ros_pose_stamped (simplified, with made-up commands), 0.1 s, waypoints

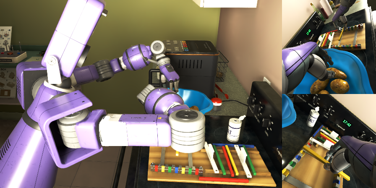R 459 -187 99, 6 -3 -100, 78 -62 7, 5, tips 16 36 124, 24 57 125, 6 56 125, -10 43 56. L 590 53 171, 0 0 -100, -4 100 0, 17, tips 15 -31 125, 24 -63 126, 6 -63 126, -10 -40 66. Base. Camera -136 -852 693, 49 77 -41, 84 -54 0
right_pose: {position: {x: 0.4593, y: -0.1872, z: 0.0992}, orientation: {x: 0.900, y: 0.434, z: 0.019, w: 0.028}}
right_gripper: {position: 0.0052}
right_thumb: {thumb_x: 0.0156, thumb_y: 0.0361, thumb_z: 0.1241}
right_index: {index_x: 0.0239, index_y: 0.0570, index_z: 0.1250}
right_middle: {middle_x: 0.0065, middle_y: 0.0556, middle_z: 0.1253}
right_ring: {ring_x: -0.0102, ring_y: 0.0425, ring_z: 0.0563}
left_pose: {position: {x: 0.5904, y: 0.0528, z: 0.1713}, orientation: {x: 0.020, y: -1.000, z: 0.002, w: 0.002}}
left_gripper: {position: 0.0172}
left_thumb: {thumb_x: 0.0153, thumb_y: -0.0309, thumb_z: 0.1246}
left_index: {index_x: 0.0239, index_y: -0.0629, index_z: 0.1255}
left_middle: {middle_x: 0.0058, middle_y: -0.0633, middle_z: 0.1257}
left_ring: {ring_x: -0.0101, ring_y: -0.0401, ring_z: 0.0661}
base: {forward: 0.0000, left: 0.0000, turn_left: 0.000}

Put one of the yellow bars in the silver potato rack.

right_pose: {position: {x: 0.4377, y: -0.1683, z: 0.0927}, orientation: {x: 0.900, y: 0.435, z: 0.014, w: 0.025}}
right_gripper: {position: 0.0000}
right_thumb: {thumb_x: 0.0162, thumb_y: 0.0506, thumb_z: 0.1194}
right_index: {index_x: 0.0227, index_y: 0.0510, index_z: 0.1229}
right_middle: {middle_x: 0.0061, middle_y: 0.0485, middle_z: 0.1222}
right_ring: {ring_x: -0.0102, ring_y: 0.0416, ring_z: 0.0567}
left_pose: {position: {x: 0.5901, y: 0.0530, z: 0.1715}, orientation: {x: 0.020, y: -1.000, z: 0.002, w: 0.002}}
left_gripper: {position: 0.0167}
left_thumb: {thumb_x: 0.0155, thumb_y: -0.0306, thumb_z: 0.1246}
left_index: {index_x: 0.0235, index_y: -0.0633, index_z: 0.1260}
left_middle: {middle_x: 0.0058, middle_y: -0.0635, middle_z: 0.1258}
left_ring: {ring_x: -0.0101, ring_y: -0.0400, ring_z: 0.0662}
base: {forward: -0.0002, left: 0.0003, turn_left: 0.000}
